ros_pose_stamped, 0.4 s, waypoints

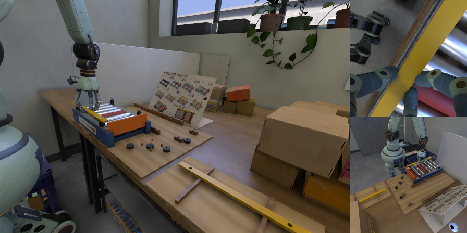R 283 178 861, -8 2 -100, 100 0 -8, 19, tips 0 -23 147, 11 10 144, -12 10 144. Base. Camera 15 -581 1108, 71 62 -34, 67 -74 6
pose: {position: {x: 0.2829, y: 0.1779, z: 0.8609}, orientation: {x: -0.705, y: -0.708, z: 0.021, w: 0.033}}
gripper: {position: 0.0195}
thumb: {thumb_x: 0.0000, thumb_y: -0.0227, thumb_z: 0.1470}
index: {index_x: 0.0110, index_y: 0.0101, index_z: 0.1442}
middle: {middle_x: -0.0119, middle_y: 0.0100, middle_z: 0.1439}
base: {forward: 0.0000, left: 0.0000, turn_left: 0.000}

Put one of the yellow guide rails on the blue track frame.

pose: {position: {x: 0.2838, y: 0.1768, z: 0.8599}, orientation: {x: -0.706, y: -0.708, z: 0.021, w: 0.033}}
gripper: {position: 0.0192}
thumb: {thumb_x: 0.0000, thumb_y: -0.0240, thumb_z: 0.1471}
index: {index_x: 0.0121, index_y: 0.0112, index_z: 0.1442}
middle: {middle_x: -0.0128, middle_y: 0.0110, middle_z: 0.1439}
base: {forward: 0.0001, left: 0.0000, turn_left: 0.000}
